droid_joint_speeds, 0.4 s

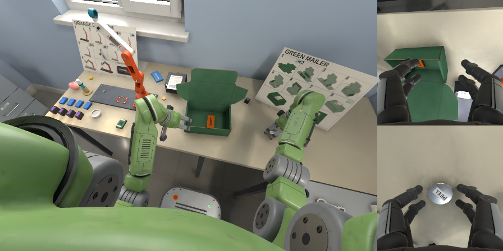R joints 18 9 47 46 134 129 -18, 550 -345 31, 0 1 -100, -70 71 1, 67, tips 18 -42 147, 18 41 147, -18 41 147, -18 -41 147. L joints -1 -35 51 115 142 135 44, 420 140 140, 40 -21 -89, 9 98 -19, 83, tips 18 50 147, 18 -49 147, -18 -49 147, -18 49 147. Torso joints 637. Base. Camera 97 15 726, 48 12 -87, 24 -97 0

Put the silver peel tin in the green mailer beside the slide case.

[0.00, 0.02, -0.10, 0.00, 0.07, -0.12, 0.07, 0.57, 0.000, 0.017, 0.000, 0.000, -0.015, 0.000, 0.000, -0.015, 0.000, 0.000, 0.015, 0.000, 0.00, 0.00, 0.00, 0.00, 0.00, 0.00, 0.00, 0.34, 0.000, 0.000, 0.000, 0.000, 0.000, 0.000, 0.000, 0.000, 0.000, 0.000, 0.000, 0.000, 0.000, 0.000, 0.000, 0.000]
